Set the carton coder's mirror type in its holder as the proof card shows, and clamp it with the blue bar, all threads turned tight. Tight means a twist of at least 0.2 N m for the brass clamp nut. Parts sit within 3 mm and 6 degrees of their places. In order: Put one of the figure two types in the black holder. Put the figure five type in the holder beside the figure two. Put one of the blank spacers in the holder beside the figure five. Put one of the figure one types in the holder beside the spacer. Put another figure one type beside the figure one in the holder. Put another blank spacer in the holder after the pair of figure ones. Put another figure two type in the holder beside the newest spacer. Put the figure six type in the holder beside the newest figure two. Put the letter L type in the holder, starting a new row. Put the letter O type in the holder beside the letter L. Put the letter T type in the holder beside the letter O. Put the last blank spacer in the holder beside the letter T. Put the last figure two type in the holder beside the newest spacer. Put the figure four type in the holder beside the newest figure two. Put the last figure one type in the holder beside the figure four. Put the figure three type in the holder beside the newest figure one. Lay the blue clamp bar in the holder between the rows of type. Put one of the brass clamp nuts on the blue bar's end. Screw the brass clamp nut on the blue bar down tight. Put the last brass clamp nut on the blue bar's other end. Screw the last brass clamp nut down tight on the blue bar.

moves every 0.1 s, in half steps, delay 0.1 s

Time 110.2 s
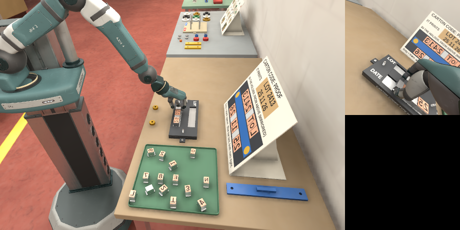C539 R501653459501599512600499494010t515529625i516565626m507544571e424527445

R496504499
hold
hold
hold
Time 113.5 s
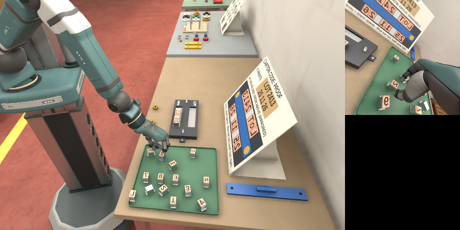C539 R482648392500600502593500462014t515526624i516568625m506543574e413518414

hold
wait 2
R508510503500498500500
R516522503
R516530503500498500500
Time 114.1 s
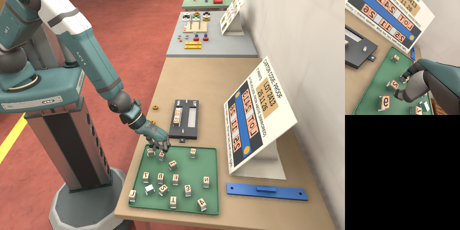C539 R483649392500600501593500463014t515526624i516568625m506543574e414519414

R509530503
R501522503
R499514502
hold
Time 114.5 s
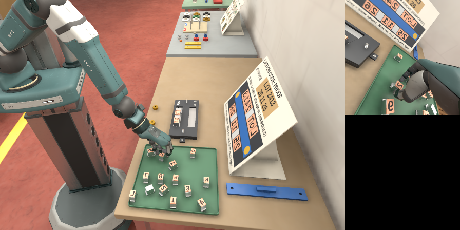C539 R484654392500600501593500463014t515526624i516568625m506543574e417523413

R500502500
hold
Rt500504500i500496500
hold
Ri500496500
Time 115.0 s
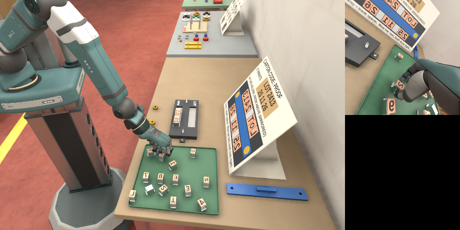C539 R484655392500600501593500463012t515528624i516566625m506543574e418524413

Rt500503500i500496500
Rt500503500i500496500
Rt500503500i500496500
Rt499500500i500499500
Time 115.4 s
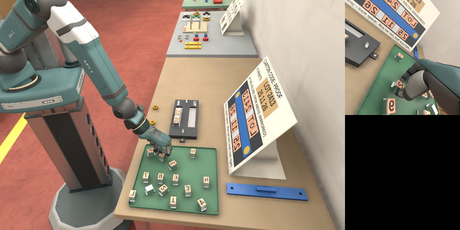C539 R484655392500600501593500463007t516531624i516562626m506544574e418524413

Rt500501499i500498499m500500498
Rt500503499i500496499
Rm500500497
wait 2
R500490500m500500499
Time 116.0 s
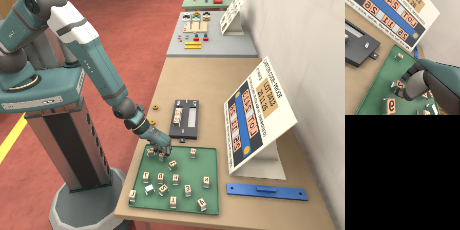C539 R484655392500600501593500463007t515531624i516561626m506544571e418524413

R500476500i500498499
R500456500
R503446503500498500500
R518468516500496500500
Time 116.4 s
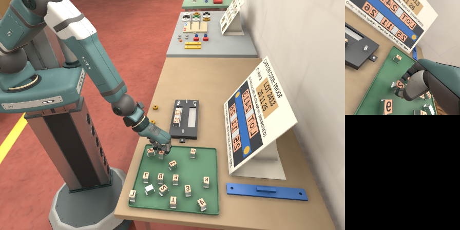C539 R484650392500600501593500463007t515531624i515561625m506544571e416521414

R530500529500492500500
R529524526
R518532516500496500500
R506532506
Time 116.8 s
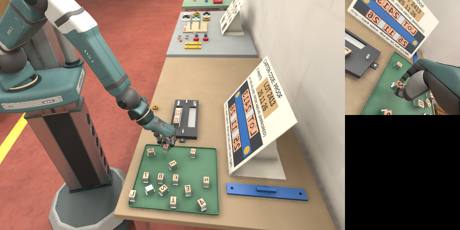C539 R489648396500600501594500467007t515531624i515561625m506544571e416520416

R501530503
R502522501
R500512500
hold
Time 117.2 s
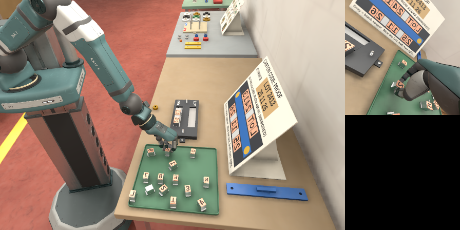C539 R490654397500600501595500468007t515531624i515561625m506544571e420525416

hold
R500500500
hold
hold
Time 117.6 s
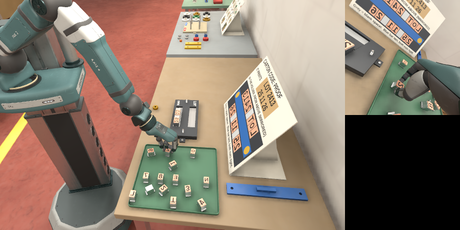C539 R490655397500600501595500468007t515531624i515561625m506544571e420526416

R498502499503504499500
R498502499507510498500
R499502497512516496500
R499502497515524492500
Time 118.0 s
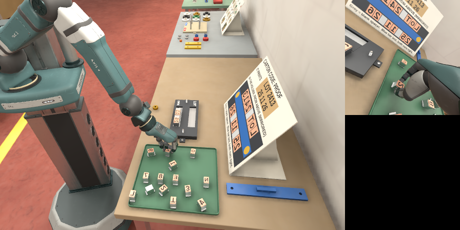C539 R490655397502600504593500463007t515531624i515561625m506544571e420526415

R497504497520532490500
R495504496523536487500
R493504496525538483500
R493504496525538481500
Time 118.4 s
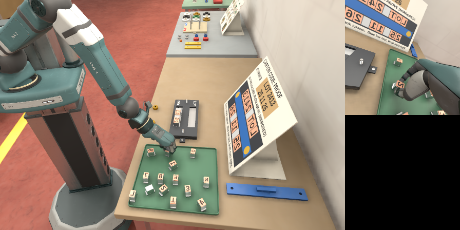C539 R490655397512598517582500443006t515531624i515561625m506544571e420526414

R493504496526538479500
R494506498525536475500
R492506497524534472500
R492506497523532470500
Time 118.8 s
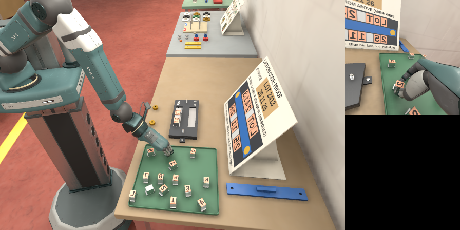C539 R490656397534590528564500423006t515531624i515561625m506544571e420528413

R492508497521530467500
R492508499522528465500
R492508499521524463500
R494508500518520464500
